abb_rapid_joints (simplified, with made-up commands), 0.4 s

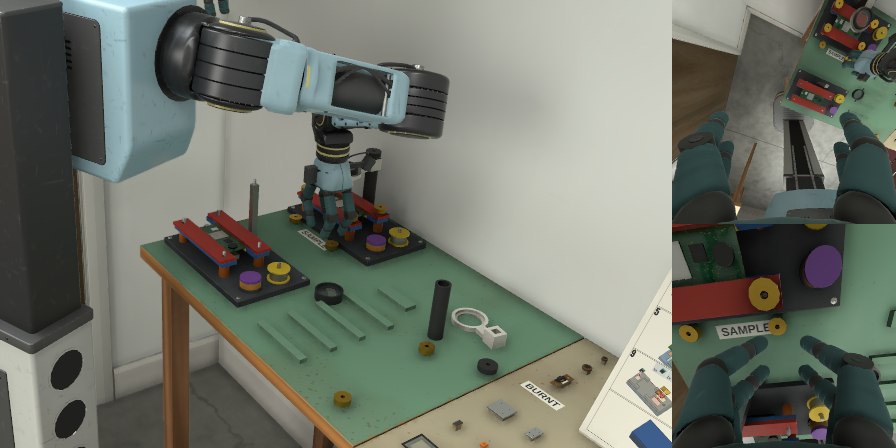R joints 74 38 -101 90 -103 70 -5, 475 -160 63, -1 0 -100, -47 -88 0, 33, tips 19 -24 131, 19 25 131, -19 24 131, -19 -24 131. L joints 128 36 -97 104 -57 97 -22, 398 107 438, 0 0 -100, 0 -100 0, 112, tips 19 66 131, 19 -66 131, -19 -66 131, -19 66 131. Torso joints 755. Base. Camera -737 -825 759, 79 42 -45, 50 -86 8
T_ROB_R: MoveAbsJ [74.4,37.6,-100.9,90.5,-103.2,70.1,-5.4], v10, fine, tool0;
T_ROB_R: g_MoveTo 32.6;
T_ROB_R: Set_thumb [18.7,-24.3,130.8];
T_ROB_R: Set_index [18.6,24.6,130.9];
T_ROB_R: Set_middle [-18.6,24.5,131.2];
T_ROB_R: Set_ring [-18.6,-24.5,131.0];
T_ROB_L: MoveAbsJ [127.7,36.5,-97.4,104.4,-57.1,97.3,-21.9], v10, fine, tool0;
T_ROB_L: g_MoveTo 111.7;
T_ROB_L: Set_thumb [18.6,66.1,131.0];
T_ROB_L: Set_index [18.6,-66.1,131.1];
T_ROB_L: Set_middle [-18.6,-66.1,131.0];
T_ROB_L: Set_ring [-18.6,66.1,131.0];
Set_torso [755.3];
Set_base [0.0,0.0,0.0];

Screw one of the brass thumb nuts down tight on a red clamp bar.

T_ROB_R: MoveAbsJ [72.1,34.9,-101.8,85.8,-104.2,67.0,-12.4], v80, fine, tool0;
T_ROB_R: Set_thumb [18.7,-24.1,130.8];
T_ROB_R: Set_index [18.6,24.2,130.9];
T_ROB_R: Set_middle [-18.6,24.6,131.1];
T_ROB_R: Set_ring [-18.6,-24.1,130.9];
T_ROB_L: MoveAbsJ [127.7,36.5,-97.4,104.4,-57.1,97.3,-21.8], v10, fine, tool0;
